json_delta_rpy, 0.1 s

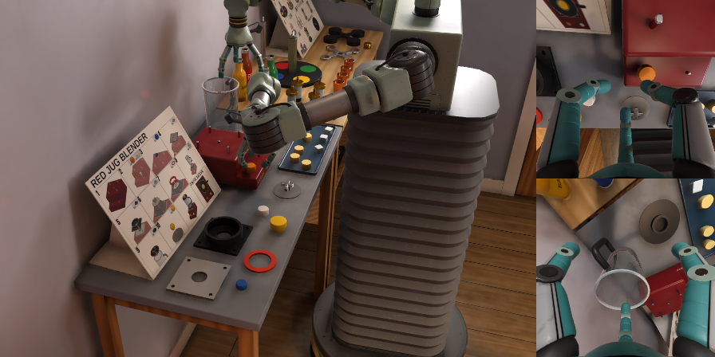R 605 -260 229, 0 0 -100, -42 91 0, 138, tips 0 -77 147, 67 39 147, -67 39 147. L 461 111 112, 14 0 -99, 44 -89 6, 49, tips 0 32 147, 28 -16 147, -28 -16 147. Base. Camera 57 1599 1084, 19 -81 -56, -97 -23 0

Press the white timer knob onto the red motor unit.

{"right": {"position": {"x": -0.1, "y": 0.4, "z": 0.1}}, "left": {"position": {"x": -9.6, "y": 19.5, "z": -1.6}, "grip": 0.35}}
